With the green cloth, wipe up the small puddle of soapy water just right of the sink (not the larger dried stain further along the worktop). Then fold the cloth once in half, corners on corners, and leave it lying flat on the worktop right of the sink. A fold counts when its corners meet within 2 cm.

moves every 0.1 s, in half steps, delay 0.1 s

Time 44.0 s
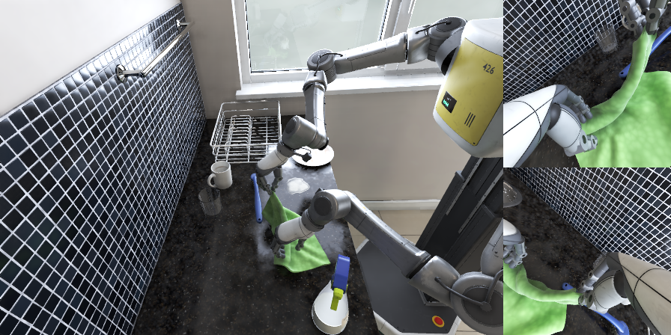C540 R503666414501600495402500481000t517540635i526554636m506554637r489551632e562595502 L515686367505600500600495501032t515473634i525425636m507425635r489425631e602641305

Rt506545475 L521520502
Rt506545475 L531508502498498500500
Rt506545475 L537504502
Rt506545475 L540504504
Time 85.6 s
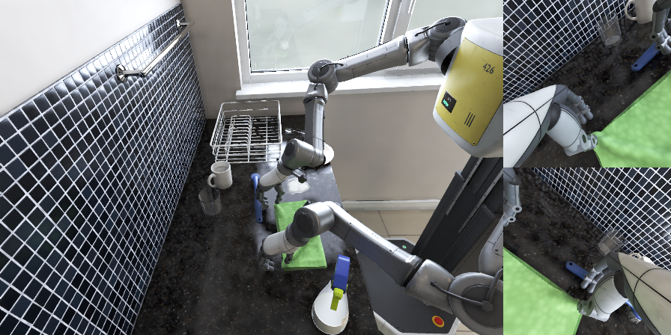C540 R504687418505600500400505492023t515531634i525570635m506571635r489570631e563602496 L505687359511599499599489493030t515472634i525426636m507426636r489426631e596635302

R511416512t500499500m500501500r500502500e488446521 L508420510r500499500
R515404513t499495500i500504500m500505500r500505500e489434527 L515402513t500503500i500497500m500497500r500497500
R515398515t500499500i500501500m500501500r500501500e491432524 L516394517t500501500i500499500m500499500r500499500
R514400516t499497500i500504500m500503500r500503500e495434526 L516396517t499504500i500496500m500497500r500497500e469458490
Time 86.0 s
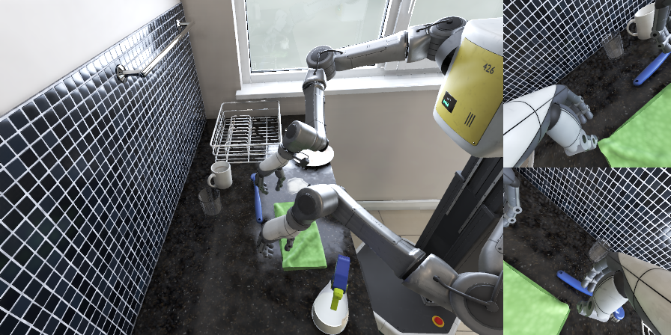C540 R505669420504600500400504492028t515528634i525573635m506573635r488574631e561591501 L507670361510600499599490493032t515474634i525425636m507425636r489424631e593630300

R511404514t500499500i500501500m500501500r500500501e499436525 L514398516t500501500i500500499m500500499r500500499
R509420512t499496500i500504500m500504500r500504500e499448516 L513414512t499503500i500497500m500497500r500497500
R508442509t499493500i500507500m500507500r500507500e500462510 L510436510t499504500i500496500m500495500r500495500
R507468505e498476502 L506464507
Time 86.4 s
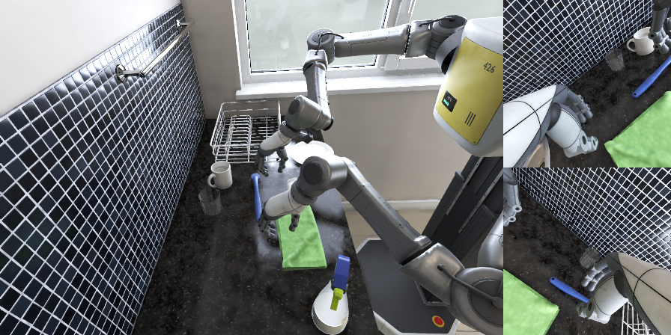C540 R507651423504600500400504492033t515526634i525576635m506576635r488576631e561578507 L509651363509600499599490493037t514476634i525423635m507423635r489422631e588622298

Re497488497 L503486503i500497500
R502496502
hold
hold
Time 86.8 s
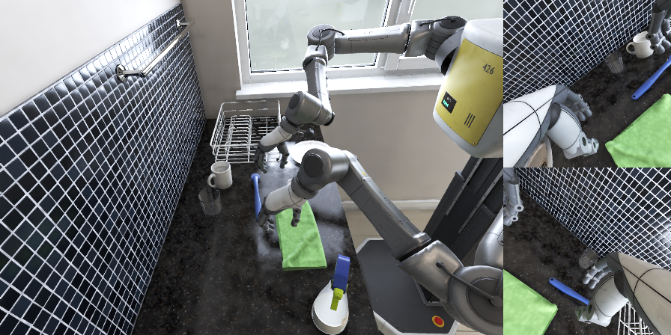C540 R507648423505600500400505492044t514521634i525581635m506581635r488582631e561575508 L509648364510599499599490493044t514479634i525419635m507419635r489418631e586621298

hold
hold
R504500501
hold
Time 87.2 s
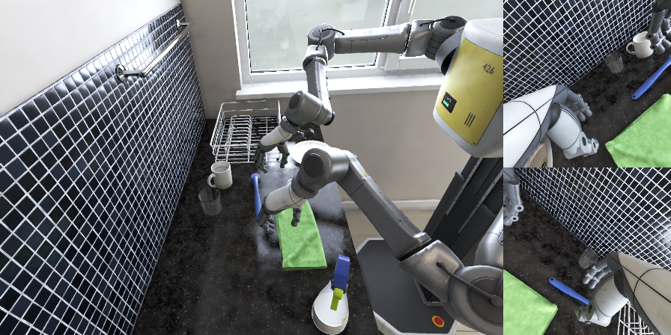C540 R508648423505600500400505492044t514521634i525581635m506581635r488582631e561574508 L509648364510599499599490493044t514479634i525419635m507419635r489418631e586620298

hold
hold
hold
hold
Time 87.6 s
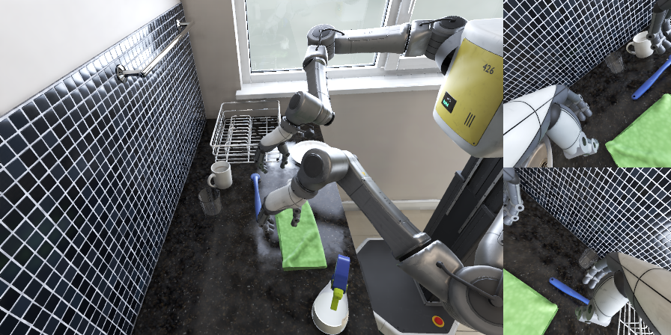C540 R508648423505600500400505492044t514521634i525581635m506581635r488582631e561575508 L509648364510599499599490493044t514479634i525419635m507419635r489418631e586620298

hold
hold
hold
hold
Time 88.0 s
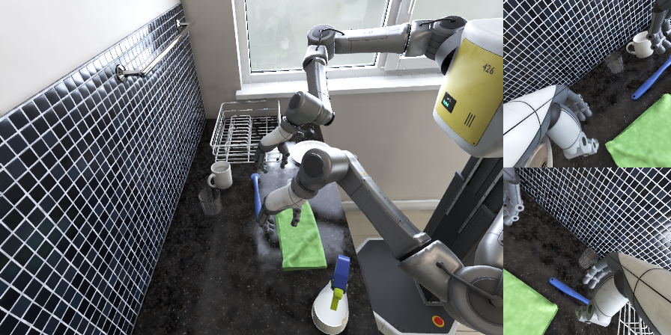C540 R508648423505600500400505492044t514521634i525581635m506581635r488582631e561575508 L509648364510599499599490493044t514479634i525419635m507419635r489418631e586620298

hold
hold
hold
hold
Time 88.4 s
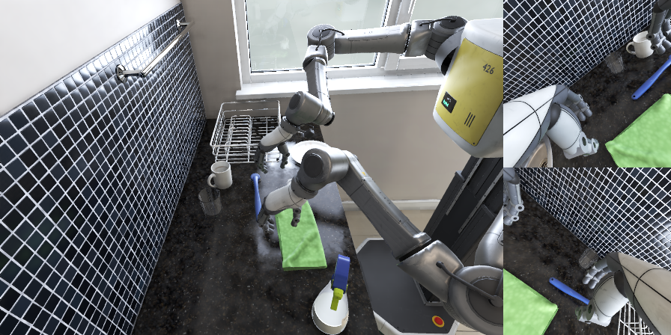C540 R508648423505600500400505492044t514521634i525581635m506581635r488582631e561575508 L509648364510599499599490493044t514479634i525419635m507419635r489418631e586620298

hold
hold
hold
hold
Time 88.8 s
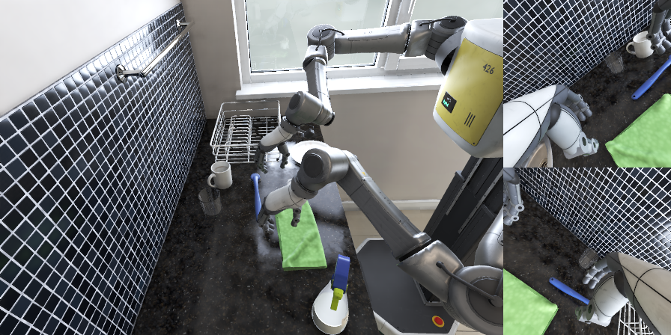C540 R508648423505600500400505492044t514521634i525581635m506581635r488582631e561575508 L509648364510599499599490493044t514479634i525419635m507419635r489418631e586620298

done
